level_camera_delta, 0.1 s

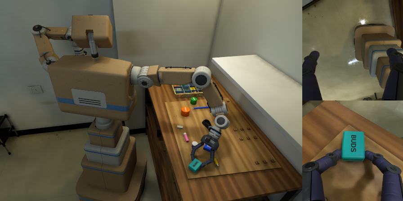R 250 844 601, -51 69 -51, -71 0 70, 39, tips 0 -27 146, 0 29 146. L -507 717 1298, 0 100 0, 98 0 -20, 126, tips 0 75 146, 0 -74 147. Base. Camera 882, 1 60 80, 100 -1 0

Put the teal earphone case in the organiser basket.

R498477507504496502485t500521493i500470489 L500500500 B500500500
